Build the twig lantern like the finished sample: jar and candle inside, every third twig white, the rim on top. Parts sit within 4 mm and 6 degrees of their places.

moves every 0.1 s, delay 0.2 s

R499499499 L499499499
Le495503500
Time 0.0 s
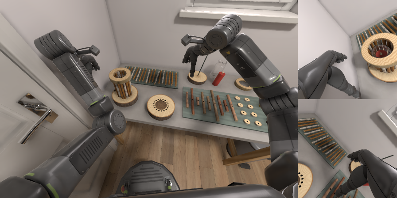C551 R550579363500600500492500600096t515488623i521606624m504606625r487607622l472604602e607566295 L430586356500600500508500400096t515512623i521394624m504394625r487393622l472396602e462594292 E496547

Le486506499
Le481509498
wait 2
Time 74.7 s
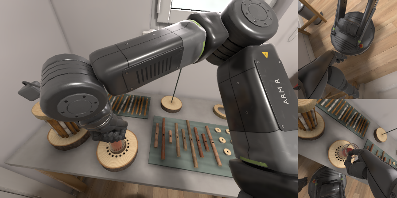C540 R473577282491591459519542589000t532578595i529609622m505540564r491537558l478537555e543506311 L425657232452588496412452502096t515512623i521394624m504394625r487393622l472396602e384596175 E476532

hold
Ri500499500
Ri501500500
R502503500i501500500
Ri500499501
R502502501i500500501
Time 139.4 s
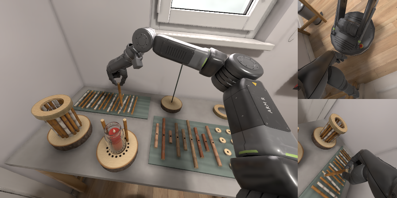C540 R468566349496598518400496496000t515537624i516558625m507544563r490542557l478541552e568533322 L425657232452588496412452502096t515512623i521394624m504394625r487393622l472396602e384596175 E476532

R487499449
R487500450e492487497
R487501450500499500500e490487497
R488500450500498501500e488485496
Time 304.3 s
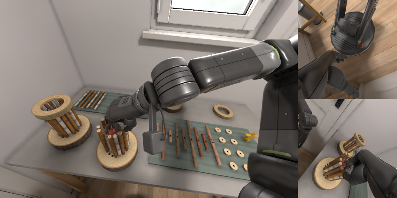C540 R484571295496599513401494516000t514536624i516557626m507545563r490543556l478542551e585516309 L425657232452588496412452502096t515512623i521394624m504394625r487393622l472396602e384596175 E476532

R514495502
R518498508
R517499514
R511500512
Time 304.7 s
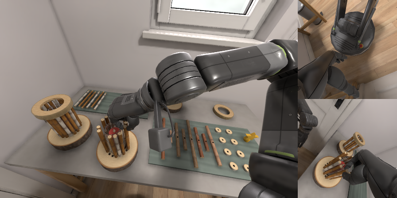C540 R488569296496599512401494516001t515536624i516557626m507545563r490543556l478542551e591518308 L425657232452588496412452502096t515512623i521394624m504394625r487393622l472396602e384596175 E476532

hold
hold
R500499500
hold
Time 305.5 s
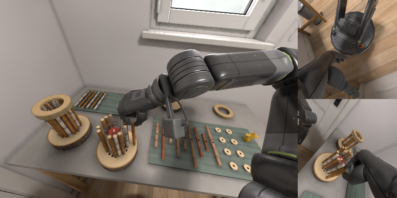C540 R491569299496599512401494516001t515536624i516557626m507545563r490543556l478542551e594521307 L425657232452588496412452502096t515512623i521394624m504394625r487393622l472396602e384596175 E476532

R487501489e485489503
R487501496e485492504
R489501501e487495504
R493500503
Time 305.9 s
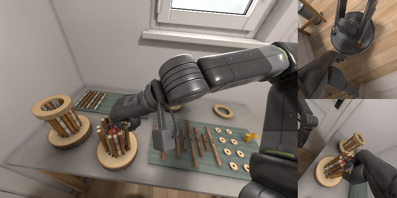C540 R486570295495599512402493516001t515536624i516557626m507545563r490543556l478542551e587517309 L425657232452588496412452502096t515512623i521394624m504394625r487393622l472396602e384596175 E476532

hold
Rt503511497
hold
hold
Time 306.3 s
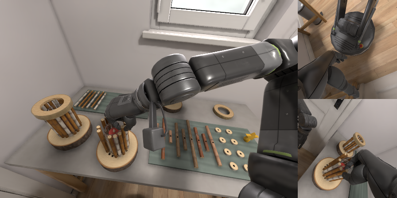C540 R484570295495599511402493516001t515535624i516557626m507545563r490543556l478542551e586516309 L425657232452588496412452502096t515512623i521394624m504394625r487393622l472396602e384596175 E476532

R500501500
R500502501
R501502500
R501502500
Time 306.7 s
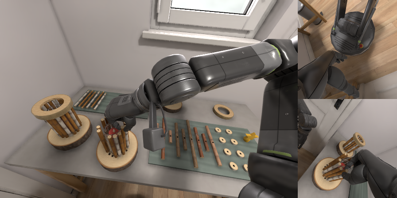C540 R484571295495599511402493516001t516535624i516557626m507545563r490543556l478542551e585516309 L425657232452588496412452502096t515512623i521394624m504394625r487393622l472396602e384596175 E476532

R501503500
R501504500
R501504500
hold
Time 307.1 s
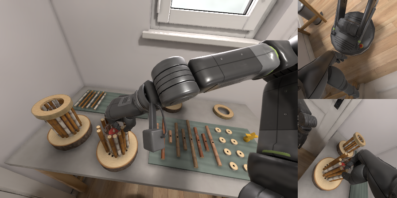C540 R484572296495599512402493516001t516535624i516557626m507545563r490543556l478542551e585517310 L425657232452588496412452502096t515512623i521394624m504394625r487393622l472396602e384596175 E476532

hold
R501496500
R501492499t500511496
R505492497
R511494494
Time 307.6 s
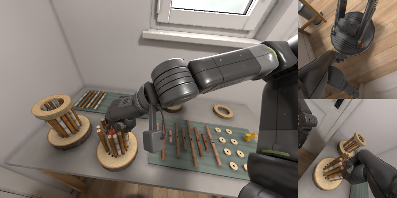C540 R484571295495599511402493516001t517535624i516557626m507545563r490543556l478542551e586516309 L425657232452588496412452502096t515512623i521394624m504394625r487393622l472396602e384596175 E476532

R517497499
R519498507
R518500514
R515500516
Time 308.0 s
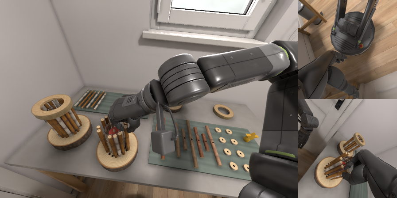C540 R488569295495599512402493516001t516535624i516557626m507545563r490543556l478542551e592519307 L425657232452588496412452502096t515512623i521394624m504394625r487393622l472396602e384596175 E476532

R509500511e512507496
R504499505e505501497
Re501499499
hold
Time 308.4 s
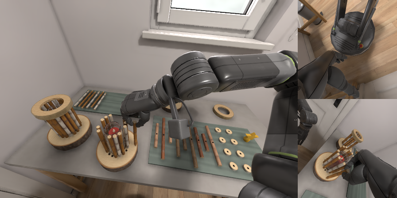C540 R493570300495599511402493516001t516535624i516557626m507545563r490543556l478542551e597523306 L425657232452588496412452502096t515512623i521394624m504394625r487393622l472396602e384596175 E476532

hold
R494501493
R488502487
R483503485
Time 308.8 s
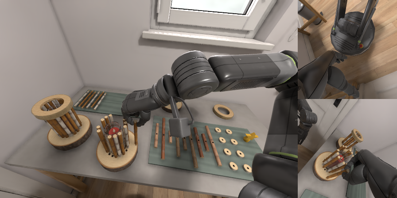C540 R493570300495599511402493516001t516535624i516557626m507545563r490543556l478542551e596522306 L425657232452588496412452502096t515512623i521394624m504394625r487393622l472396602e384596175 E476532

R482503487
R483502494e479489506
R486501501e486491504
R492500503
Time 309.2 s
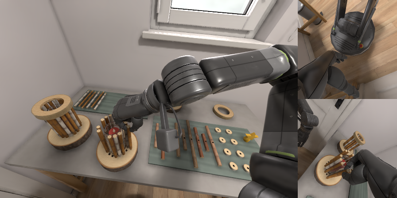C540 R487571294495599512402493516001t516535624i516557626m507545563r490543556l478542551e587517309 L425657232452588496412452502096t515512623i521394624m504394625r487393622l472396602e384596175 E476532

R497500502500500501500
hold
hold
Rt499511497i502488496
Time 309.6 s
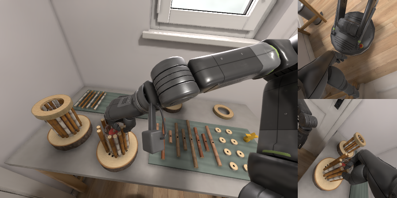C540 R483571295495599511402493516001t516535624i516557626m507545563r490543556l478542551e585516309 L425657232452588496412452502096t515512623i521394624m504394625r487393622l472396602e384596175 E476532

R501499500
hold
R502499499
hold
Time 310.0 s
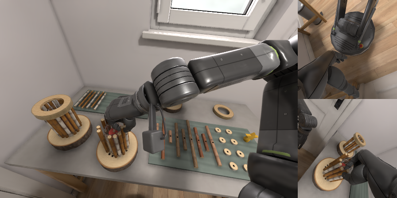C540 R484571295494599511402493516001t515535624i516557626m507545563r490543556l478542551e585516309 L425657232452588496412452502096t515512623i521394624m504394625r487393622l472396602e384596175 E476532

hold
R501500500
R501501500t502512496
R501502500
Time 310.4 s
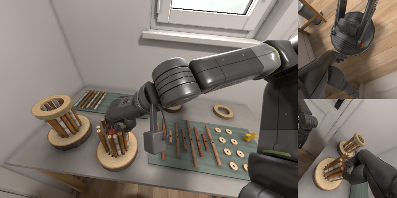C540 R484571295494599511402493516001t514535624i516557626m507545563r490543556l478542551e586516309 L425657232452588496412452502096t515512623i521394624m504394625r487393622l472396602e384596175 E476532

R500503500
R500503500
R501503500
hold
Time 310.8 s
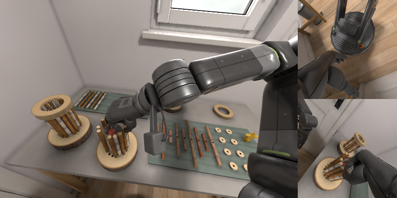C540 R484572295494599512402492516001t514535624i516557626m507545563r490543556l478542551e585517310 L425657232452588496412452502096t515512623i521394624m504394625r487393622l472396602e384596175 E476532

hold
R501499500t503511497
R501495499
R504494497
R508494496
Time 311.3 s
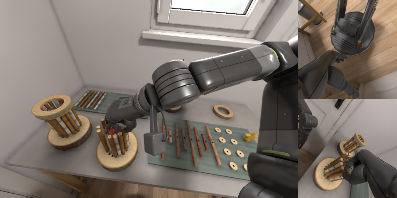C540 R484572295494599511402493516001t515535624i516557626m507545563r490543556l478542551e586516309 L425657232452588496412452502096t515512623i521394624m504394625r487393622l472396602e384596175 E476532

R513496501
R516498508
R515500513
R513500514
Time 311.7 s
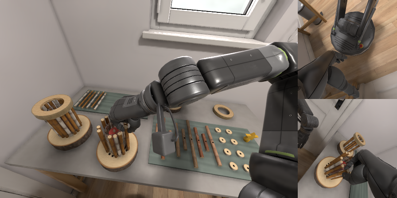C540 R488570295494599512402492516001t515535624i516557626m507545563r490543556l478542551e589517308 L425657232452588496412452502096t515512623i521394624m504394625r487393622l472396602e384596175 E476532

R508499510
hold
hold
hold
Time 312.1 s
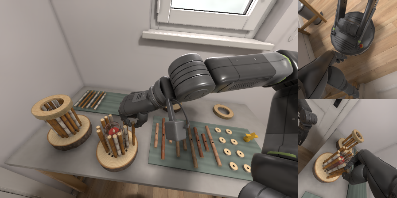C540 R492570299494599511402493516001t515535624i516557626m507545563r490543556l478542551e595522307 L425657232452588496412452502096t515512623i521394624m504394625r487393622l472396602e384596175 E476532

R495501494499500499500
R490501488e485487503
R486502486499500499500
R485501489499500500500
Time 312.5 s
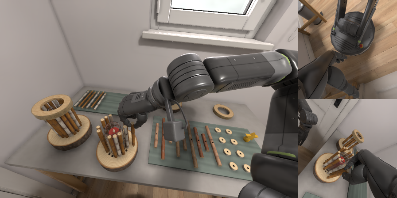C540 R490571298495599511402493516001t515535624i516557626m507545563r490543556l478542551e594522307 L425657232452588496412452502096t515512623i521394624m504394625r487393622l472396602e384596175 E476532

R486501495499500500500
R488501501
R493500503
hold
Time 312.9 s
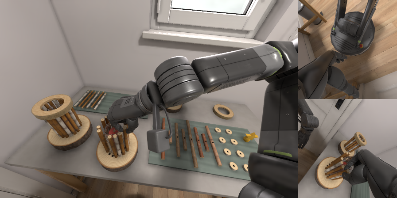C540 R484571294496599509401494516001t515535624i516557626m507545563r490543556l478542551e586516310 L425657232452588496412452502096t515512623i521394624m504394625r487393622l472396602e384596175 E476532

hold
hold
hold
hold
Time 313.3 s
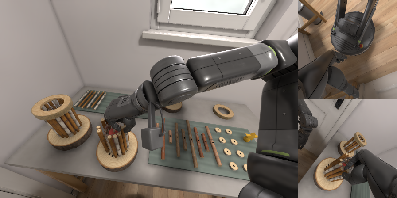C540 R484572295496599509401494516001t515535624i516557626m507545563r490543556l478542551e585516310 L425657232452588496412452502096t515512623i521394624m504394625r487393622l472396602e384596175 E476532

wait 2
R501501501
hold
R501502501
R501502500
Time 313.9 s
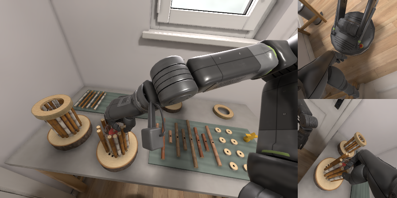C540 R484572295496599509401494516001t515535624i516557626m507545563r490543556l478542551e585517310 L425657232452588496412452502096t515512623i521394624m504394625r487393622l472396602e384596175 E476532

R501503500
R501503499
R500502500t503512496i502489496
R500501500
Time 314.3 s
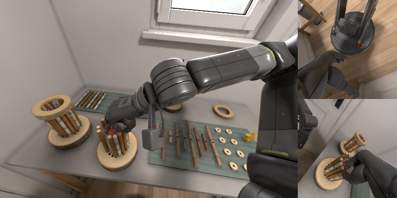C540 R484573295496599509401494516001t515535624i516557626m507545563r490543556l478542551e585517310 L425657232452588496412452502096t515512623i521394624m504394625r487393622l472396602e384596175 E476532

hold
hold
hold
R501500500
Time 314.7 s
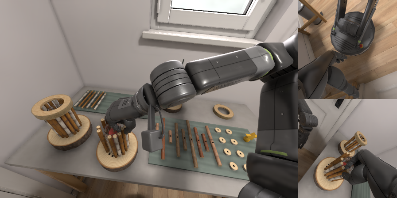C540 R484574295496599509401494516001t516535624i516557626m507545563r490543556l478542551e585517310 L425657232452588496412452502096t515512623i521394624m504394625r487393622l472396602e384596175 E476532

R501501500
R501502500
Rt501508498i501491497
Rt500503499i500497499
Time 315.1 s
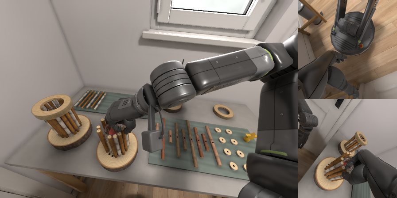C540 R484574295496599509401494516001t516535624i516557626m507545563r490543556l478542551e585518311 L425657232452588496412452502096t515512623i521394624m504394625r487393622l472396602e384596175 E476532

Rt500499500i500501500
Rt500499500
Rt500498500i500502500
Rt500498500i500502500
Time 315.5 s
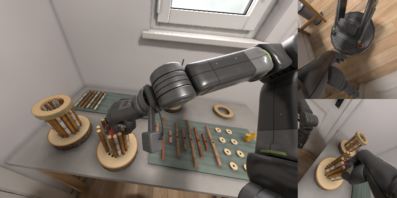C540 R484574295496599509401494516003t516534625i516558626m507545563r490543556l478542551e585518311 L425657232452588496412452502096t515512623i521394624m504394625r487393622l472396602e384596175 E476532

Rt501497500i500503500
Rt500499500m500500502r500499502l500500501
Ri499502500m500498504r500498503l501498503
Rt499500500m500497506r500496505l501498505
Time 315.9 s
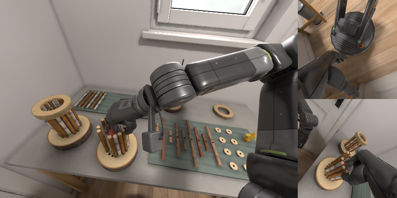C540 R484574295496599509401494516006t516532625i516560626m507545563r490543556l478542551e585518311 L425657232452588496412452502096t515512623i521394624m504394625r487393622l472396602e384596175 E476532

R500498500m500500505r500498506l501499503
R500490499t499500500m500500504r500500504l500500502
R500482501r500500502l500500502
R495479507m500500502r500500502e497492496
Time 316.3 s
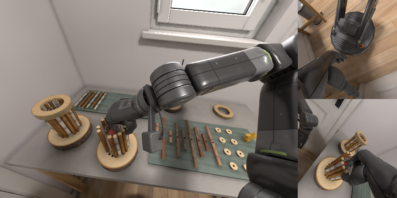C540 R484574295496599509401494516007t516531625i515563626m507543569r490540562l478540555e585517310 L425657232452588496412452502096t515512623i521394624m504394625r487393622l472396602e384596175 E476532

R487483515501499499500m500500502r500500502e490491500
R477491527502499499500r500500502l500500502e479496507
R469499538503499499500m499500502r500500502e471499511
R465506543503499499500m499500502
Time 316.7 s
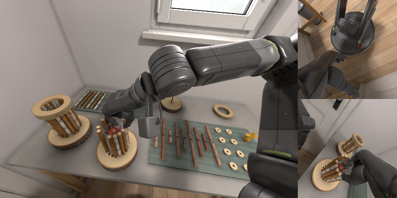C540 R481567298496599510401494516007t515531625i515563626m507543571r490540564l478540557e583515310 L425657232452588496412452502096t515512623i521394624m504394625r487393622l472396602e384596175 E476532

R464510543503498499500m500500502l501500501
R465515542503498499500
R466520541504499499500e464511513
R468525539504499499500e465512511
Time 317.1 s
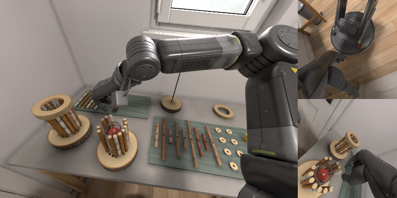C540 R466570316498599513401496513007t515531625i515563626m506543574r490540566l478540559e567518316 L425657232452588496412452502096t515512623i521394624m504394625r487393622l472396602e384596175 E476532

R469527538503499499500e466515510
R469529539503499499500
R469528539504499500500
R468528538504498500500
